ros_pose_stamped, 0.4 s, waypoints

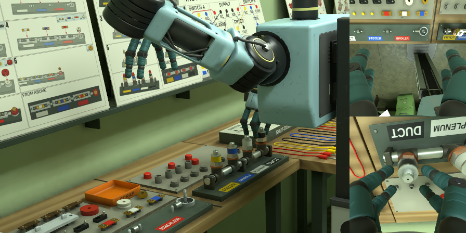R 377 -328 102, 11 -1 -99, 8 100 0, 40, tips 19 -28 131, 19 28 131, -19 28 131, -19 -27 131. L 359 202 388, 0 0 -100, 0 -100 0, 112, tips 19 66 131, 19 -66 131, -19 -66 131, -19 66 131. Base. Camera -544 1279 597, 60 -77 -23, -79 -60 -5
right_pose: {position: {x: 0.3767, y: -0.3277, z: 0.1017}, orientation: {x: 0.040, y: 0.998, z: -0.001, w: 0.053}}
right_gripper: {position: 0.0403}
right_thumb: {thumb_x: 0.0185, thumb_y: -0.0282, thumb_z: 0.1312}
right_index: {index_x: 0.0186, index_y: 0.0282, index_z: 0.1315}
right_middle: {middle_x: -0.0186, middle_y: 0.0277, middle_z: 0.1311}
right_ring: {ring_x: -0.0186, ring_y: -0.0273, ring_z: 0.1312}
left_pose: {position: {x: 0.3589, y: 0.2016, z: 0.3884}, orientation: {x: 1.000, y: 0.001, z: -0.001, w: 0.000}}
left_gripper: {position: 0.1117}
left_thumb: {thumb_x: 0.0186, thumb_y: 0.0661, thumb_z: 0.1310}
left_index: {index_x: 0.0186, index_y: -0.0661, index_z: 0.1311}
left_middle: {middle_x: -0.0186, middle_y: -0.0661, middle_z: 0.1310}
left_ring: {ring_x: -0.0186, ring_y: 0.0661, ring_z: 0.1310}
base: {forward: 0.0000, left: 0.0000, turn_left: 0.000}

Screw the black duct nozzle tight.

right_pose: {position: {x: 0.3718, y: -0.3114, z: 0.1017}, orientation: {x: -0.449, y: 0.892, z: 0.022, w: 0.044}}
right_thumb: {thumb_x: 0.0185, thumb_y: -0.0283, thumb_z: 0.1312}
right_index: {index_x: 0.0186, index_y: 0.0286, index_z: 0.1314}
right_middle: {middle_x: -0.0186, middle_y: 0.0281, middle_z: 0.1310}
right_ring: {ring_x: -0.0186, ring_y: -0.0275, ring_z: 0.1313}
left_pose: {position: {x: 0.3588, y: 0.2024, z: 0.3883}, orientation: {x: 1.000, y: 0.001, z: 0.000, w: 0.000}}
